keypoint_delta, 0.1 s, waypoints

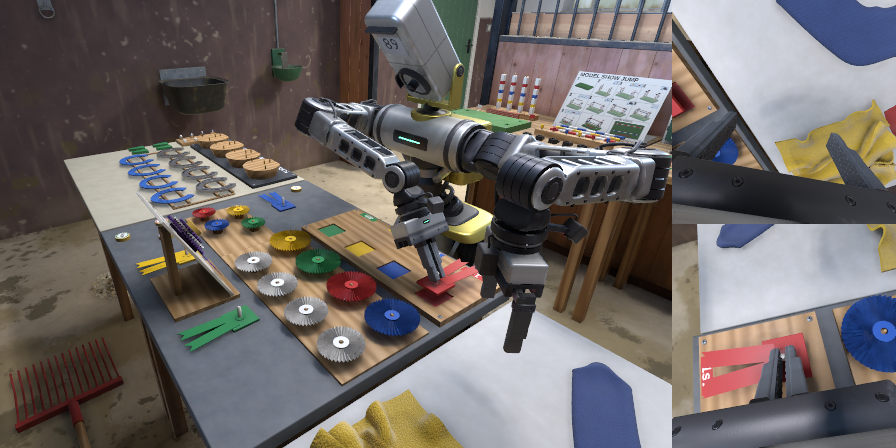R 203 472 706, 34 83 -45, -80 0 -60, 6. L 240 395 483, 0 100 0, -5 0 -100, 110. Base. Camera 537, 0 45 89, 100 0 0

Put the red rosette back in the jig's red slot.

R500506500495500496505500503 L500500500498501501499501501 B500500500
